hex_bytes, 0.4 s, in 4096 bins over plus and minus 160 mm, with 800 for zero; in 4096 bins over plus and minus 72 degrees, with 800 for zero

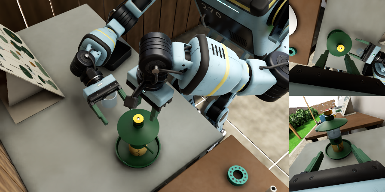R -67 798 523, 59 31 -74, -78 0 -62, 88. L 19 642 435, -7 100 2, -70 -6 71, 50. Camera 889, 2 80 60, 100 -2 0

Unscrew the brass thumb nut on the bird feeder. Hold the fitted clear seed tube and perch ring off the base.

8008008008008008003338848AA8208407BAA2F8AA
